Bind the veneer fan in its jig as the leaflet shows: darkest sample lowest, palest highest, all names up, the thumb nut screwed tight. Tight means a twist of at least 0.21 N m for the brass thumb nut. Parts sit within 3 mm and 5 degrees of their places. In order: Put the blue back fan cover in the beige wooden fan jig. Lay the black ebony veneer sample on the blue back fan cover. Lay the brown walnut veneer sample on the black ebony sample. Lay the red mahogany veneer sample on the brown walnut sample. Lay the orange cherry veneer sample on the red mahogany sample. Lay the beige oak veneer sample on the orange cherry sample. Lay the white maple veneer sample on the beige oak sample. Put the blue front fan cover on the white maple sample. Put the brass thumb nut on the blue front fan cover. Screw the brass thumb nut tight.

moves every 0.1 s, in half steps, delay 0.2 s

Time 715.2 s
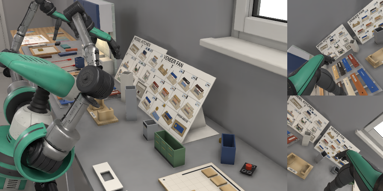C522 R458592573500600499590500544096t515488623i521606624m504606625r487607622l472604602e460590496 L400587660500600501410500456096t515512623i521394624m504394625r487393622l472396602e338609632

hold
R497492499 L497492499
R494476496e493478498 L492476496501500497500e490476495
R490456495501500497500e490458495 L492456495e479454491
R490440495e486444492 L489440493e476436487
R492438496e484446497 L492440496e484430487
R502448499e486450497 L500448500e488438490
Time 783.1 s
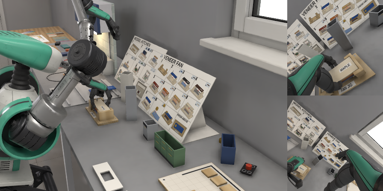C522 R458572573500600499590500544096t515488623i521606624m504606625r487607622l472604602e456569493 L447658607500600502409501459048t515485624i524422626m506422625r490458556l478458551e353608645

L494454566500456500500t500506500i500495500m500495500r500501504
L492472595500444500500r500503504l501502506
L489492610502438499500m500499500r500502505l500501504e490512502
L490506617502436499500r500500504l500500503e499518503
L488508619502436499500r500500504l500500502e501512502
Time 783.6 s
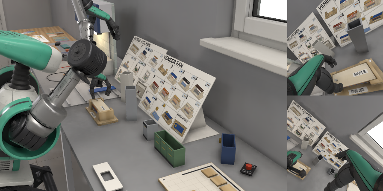C522 R458572573500600499590500544096t515488623i521606624m504606625r487607622l472604602e456569493 L446648619501600501423501436061t515491624i524415626m506416625r490459560l478460554e352606644

L488508619503436501500t500499500
L488508617503434501500r500500502
L490508617502434499500l501500501
L490508619502436499500
L488508619503436501500
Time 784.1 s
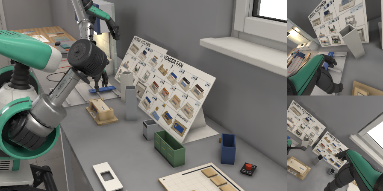C522 R457572573500600499590500544096t515488623i521606624m504606625r487607622l472604602e456569493 L443649648501600501469501405061t515491624i524415626m506415625r490460565l478460558e352608645

L490512617504436500500l500501501
L490526602504438499500e543500501
L492544584504446499500
L493552551502462499500
L498546522502480499500
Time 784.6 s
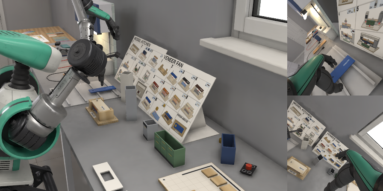C522 R458572573500600499590500544096t515488623i521606624m504606625r487607622l472604602e456569493 L440653676501600501523501403061t515491624i524415626m506415625r490459566l479461559e360606645

L499528503502492499500
hold
hold
hold
L500500500
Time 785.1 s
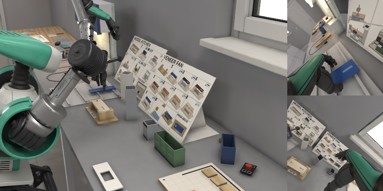C522 R458572573500600499590500544096t515488623i521606624m504606625r487607622l472604602e456569493 L440662683501600502541501409061t515491624i524415626m506415625r490459566l479461559e365607645

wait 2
L499514498
L499526498
L500522500
L500508500
hold
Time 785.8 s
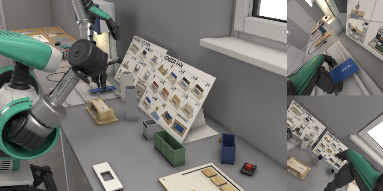C522 R458572573500600499590500544096t515488623i521606624m504606625r487607622l472604602e456569493 L440664683501600502541502409061t515491624i524415626m506415625r490459566l479461559e365608645

hold
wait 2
L500502500498502501500t500495500i500505500m500506500
Lt500489500i500511500m500511500
Lt500498500i500504500m500504500
L498496501t501489499i499505500m500505499r500500499l500500499
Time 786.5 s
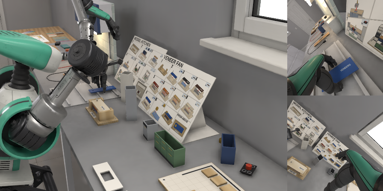C522 R458572573500600499590500544096t515488623i521606624m504606625r487607622l472604602e456569493 L440666683501600502540501408056t515489624i524418626m506418625r490459566l479461559e366608645

L498480501500502500500t502473494i499511498m500511497r500500497l500500498
L499456498500506500500t504458487i498520496m500519494l501500497
L500428483500524500500t504459486i498522495m499521493r500500497l501499497
L498414465501542502500t504458485i498524494m499523492r499500497
L494430432501556504500t504460485l501499498
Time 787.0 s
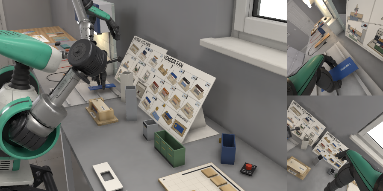C522 R458572573500600499590500544096t515488623i521606624m504606625r487607622l472604602e456569493 L440660683501600501537501407044t515481624i524422626m507422625r491460563l479461557e365607645

L492456403501562504500t503463487i498521495m500521494r500500497l500500498
L491480384500564504500t503467490i499517496m500517495l500500498
L494490379499564503500t502472492i499515497m500515496r500499497l500500498
L498496377499564503500t502475494i499513498m500513497l500499498
L502496378500564504500t501478495i499511498m499511497r500499498l500499498
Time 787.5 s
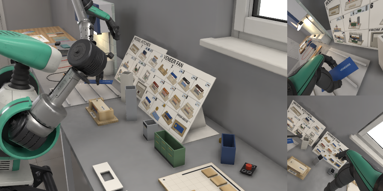C522 R458572573500600499590501544096t515488623i521606624m504606625r487607622l472604602e456569493 L438648662499600503488503401044t515482624i524423625m506423625r490460559l479460554e352607645

L513496378498566505500t501480496r500499498
L522498379498566505500t501481496i499510498l500499499
L526498380497566503500t502479495i499511498r499499499l500499499e517488500
L529500381499564503500t502473494i499513498m500513497r499499499e528484500
L529504387499560503500t503469492i498515498m500515496
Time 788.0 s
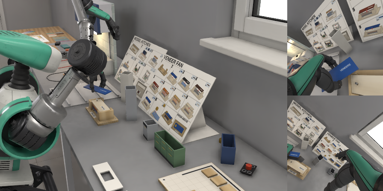C522 R458572573500600499590500544096t515488623i521606624m504606625r487607622l472604602e456569493 L441647632497600505437502423045t514483624i524423625m506423625r490458556l478459551e347608644

L527510399499554503500t503465490i498517497m500517495
L519522429497538503500
L509532460496520501500t503467490
L503526486t503468491m499516495
L500512496499502498500t503470492i499515497m499515496
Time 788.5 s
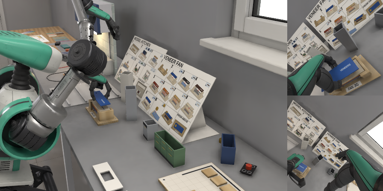C522 R458572573500600499590500544096t515488623i521606624m504606625r487607622l472604602e456569493 L447649610497600507410501455044t515482624i524423625m507423625r490457556l478458551e355603644

Lt503472493
Lt502473493i499514497m500514496
L500498500498500501500t502475494i499513498m500513497
Lt502476495i499512498m500512497
Lm499512497
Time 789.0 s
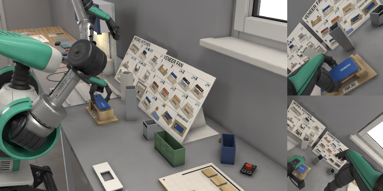C522 R458572573500600499590500544096t515488623i521606624m504606625r487607622l472604602e456569493 L447652608497600507409501458044t515483624i524423625m506423625r490457556l478458551e356603644

Lt502477495
Li499511498
L499502498502500499500t502476495
L499504498t502473494i499513498m500513497
L499508498503500501500t503472493i498514497m500514496
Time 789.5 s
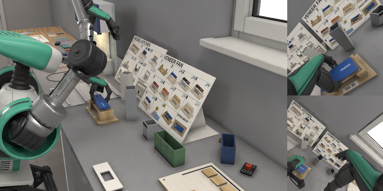C522 R458572573500600499590500544096t515488623i521606624m504606625r487607622l472604602e456569493 L447652608497600506409500458044t515483624i524423625m506423625r490457556l478458551e355603644

L499508498505500502500
L499508498503500501500
L500506500497500497500
L498504501494498496500
L498502501
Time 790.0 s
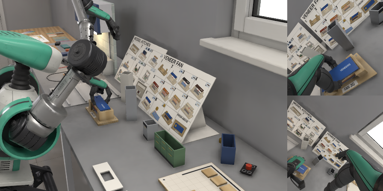C522 R458572573500600499590500544096t515488623i521606624m504606625r487607622l472604602e456569493 L447654607497600508409500458044t515483624i523424625m506424625r490457556l478458551e357603644

hold
hold
hold
hold
L500506500490500497500
